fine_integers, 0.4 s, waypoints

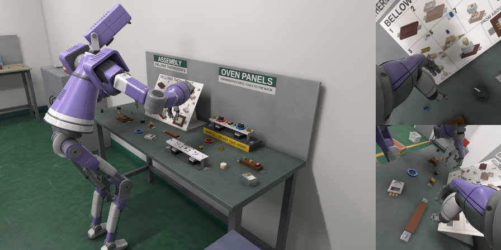R 406 -271 908, 0 0 -100, 0 100 0, 37, tips 15 21 124, 24 73 125, 6 73 125, -10 40 66. L 405 90 894, 0 2 -100, -100 1 0, 60, tips 14 -9 125, 24 -84 125, 6 -84 125, -10 -40 66. Base. Camera -555 -1536 1493, 60 71 -37, 76 -65 0
40566,-27086,90779,29,31393,21,3734,1466,2061,12439,2408,7255,12495,597,7336,12537,-1023,4047,6588,40535,8973,89374,-21967,22168,227,5990,1442,-908,12452,2398,-8400,12547,630,-8395,12533,-1003,-4034,6585,0,0,0

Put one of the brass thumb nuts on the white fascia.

40592,-27133,90752,47,31389,49,3749,1481,2001,12440,2412,7259,12493,594,7341,12534,-1021,4047,6598,40575,8903,89360,-21963,22165,237,5996,1454,-871,12451,2398,-8395,12548,630,-8387,12537,-1005,-4056,6624,622,2855,4
